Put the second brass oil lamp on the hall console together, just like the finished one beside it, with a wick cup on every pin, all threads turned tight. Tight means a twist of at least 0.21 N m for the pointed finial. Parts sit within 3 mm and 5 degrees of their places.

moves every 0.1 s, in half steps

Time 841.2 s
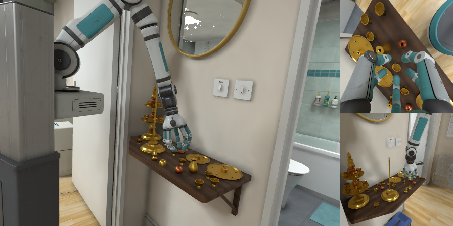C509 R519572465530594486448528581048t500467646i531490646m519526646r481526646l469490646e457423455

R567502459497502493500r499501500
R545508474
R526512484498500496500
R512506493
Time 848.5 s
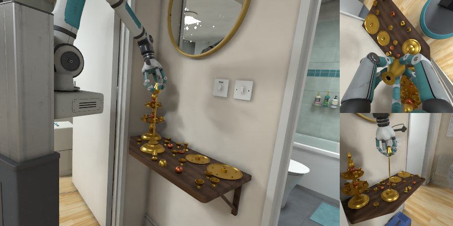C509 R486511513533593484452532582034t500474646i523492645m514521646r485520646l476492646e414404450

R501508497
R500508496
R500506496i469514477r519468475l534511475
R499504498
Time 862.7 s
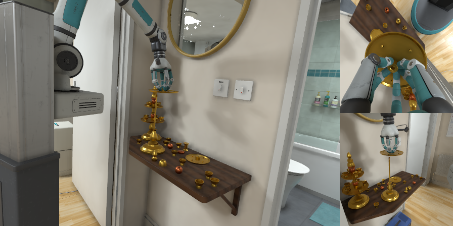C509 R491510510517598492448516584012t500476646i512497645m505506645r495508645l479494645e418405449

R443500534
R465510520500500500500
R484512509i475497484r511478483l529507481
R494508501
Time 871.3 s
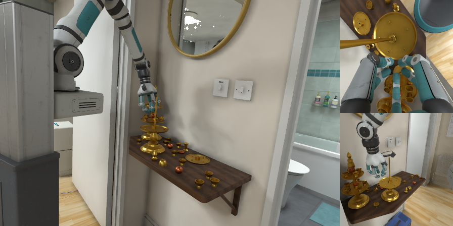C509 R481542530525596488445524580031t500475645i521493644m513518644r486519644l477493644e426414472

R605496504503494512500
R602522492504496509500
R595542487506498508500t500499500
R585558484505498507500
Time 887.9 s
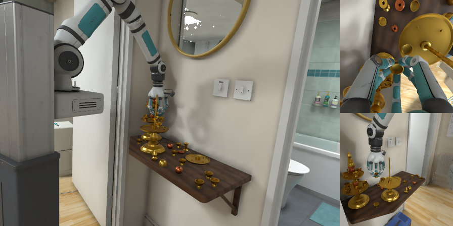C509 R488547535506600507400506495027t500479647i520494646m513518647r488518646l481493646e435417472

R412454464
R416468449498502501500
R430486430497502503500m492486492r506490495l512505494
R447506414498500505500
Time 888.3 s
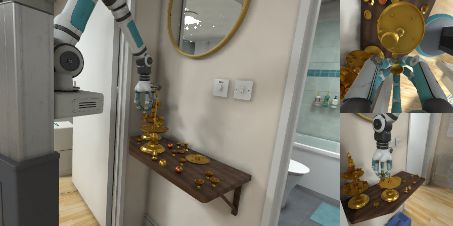C509 R471540524507600506400507496027t500479647i520494646m513518647r488518646l481493646e423408461

R470524408499500507500
R500534410500500509500
R527534431500498509500
R545532463499498507500
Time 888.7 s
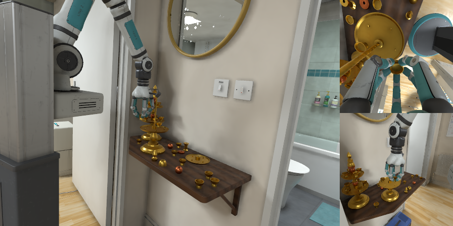C509 R471547506501600506400501495027t500479647i520494646m513518647r488518646l481494646e423407455

R540528487498498505500
R525524498497498503500
R509516500
R502506499
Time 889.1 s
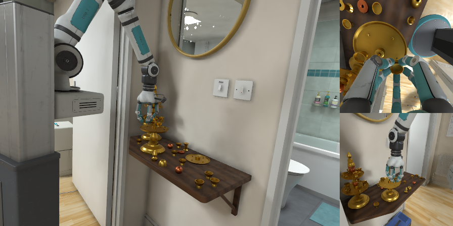C509 R476552506498600505400499494027t500479647i520494646m513518647r488518646l481494646e430410459

hold
hold
R501510497
R500522496
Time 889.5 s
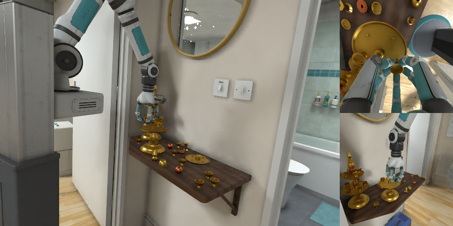C509 R476554505498600504400499494027t500479647i520494646m513518647r488518646l481494646e431410460

R500524496
R501518497
R501514497m493485492r505490495l512504494
R499510498
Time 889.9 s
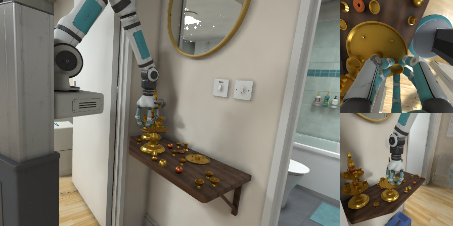C509 R476558505499600504400499494027t500479647i520494646m513518647r488518646l481494646e433412463

R499506498
hold
hold
Rt500507497i491503496m494489494r504492497l509503496
Rt500503499i497501499m498496498r501497499l503501499
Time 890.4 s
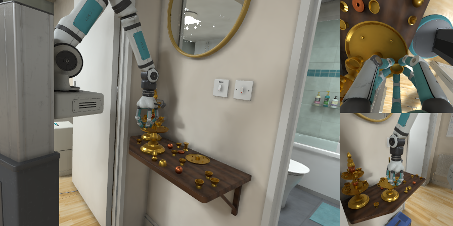C509 R476559505499600504400499494027t500479647i520494646m513518647r487518646l481493647e434412463

Rt500499500i501500500m501500500r500501500l499500500
hold
Rm501500500r499501500
Rt500499500i501500500m500501500l499500500
Rt500497500i503499500m502502500r498502500l497499500
Rt500494500i506498500m503504499r497504500l494498500
Ri504498500m502503499r497503500
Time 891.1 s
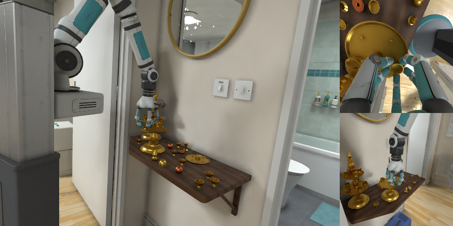C509 R476559505499600504400499494035t500475647i524492646m515521647r485521647l477492647e434412463

Rt500498500i502499500m501502499l497499500
Rr499500500
hold
Rm500499500
hold
R499494498t500499500i501500500m501500500l499500500
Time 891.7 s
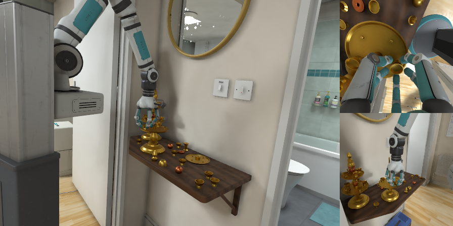C509 R476559505499600504400499494040t500473647i526491646m516522647r483523647l474491647e434412463

R495480498500502500500m500501500
R488466497500508500500
R471464500501518497500
R455474507499528494500
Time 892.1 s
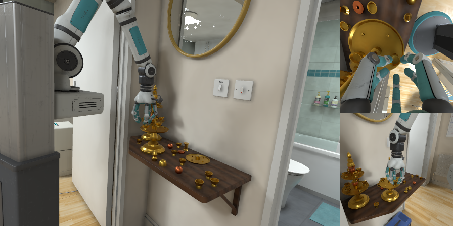C509 R471552505500600505400500503041t500472647i527491647m516523647r483523647l473491647e429409459

R450488516498532495500
R455500526498532496500
R460512533498530496500
R461520535498530496500
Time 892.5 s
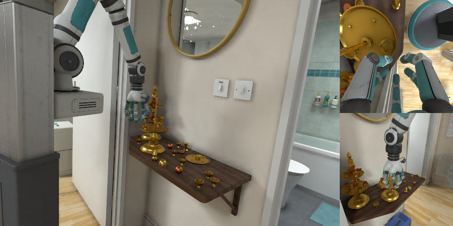C509 R462553511505600502404504526041t500472647i527491647m516523647r483523647l473491647e423408461

R464526538498530496500
R468530536498532496500
R472536536500532496500
R474540535500532496500
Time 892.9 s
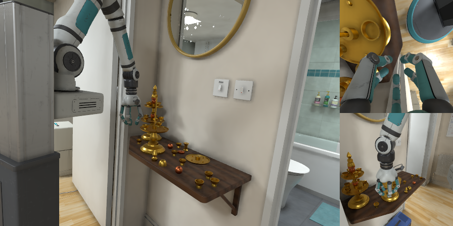C509 R455561520509600499413508548041t500472647i527491647m516523647r483523647l473491647e424412470

R479546536501532497500
R482550534503532497500
R491552534502534495500
R503552536502536495500
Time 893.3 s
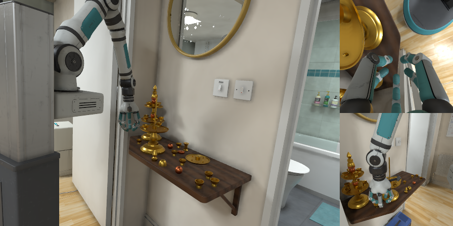C509 R452572528512599497427511568041t500472647i527491647m516523647r483523647l473491647e425419483

R522548536502534495500
R538542538501532497500
R547534532502528499500
R547528523502522499500
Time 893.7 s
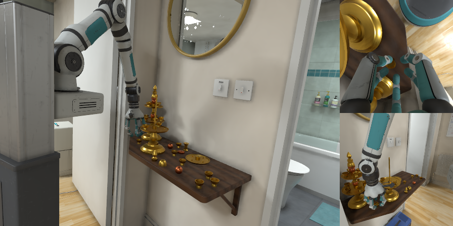C509 R460581536513599495445511583041t500472647i527491647m516523647r483523647l473491647e430429493

R536522512502514499500
R519518505502506499500
R509510500
hold
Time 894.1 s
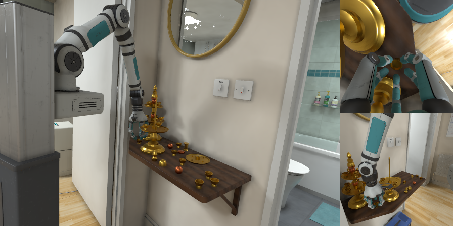C509 R464585537513599495449511585041t500472647i527491647m516523647r483523647l473491647e434433496

hold
hold
R501508497
R505518498t500503500i499500500m499498500r501499500l502501500
R505520498t500506500i495502500m497496500r503496500l506502500
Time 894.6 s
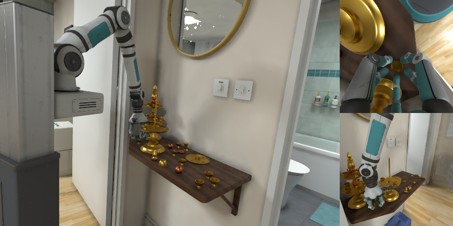C509 R464586537513599495449511585040t500472647i527491647m516523647r483523647l473491647e435435497

R503514497t500509500i492503500m495493500r505493500l509503500
R501506497t500506500i489503500m494491500r507491500l506502500
Rt500506500i495501500m497495500r504495500l506502500
R501500497t500503498m498497498r502498498l504501498
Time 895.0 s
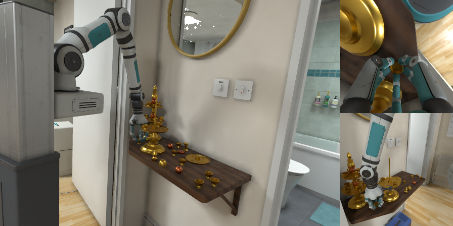C509 R465588537513599495449511585029t500478648i521493648m514519648r487518648l479493648e436436498

Rt500507496i494502495m495494495r504494495l509503495
Rt500510494i489504493m492489493r507490493l513505493
Rt500511495i488504493m491488493r508489493l514505493
R499496498
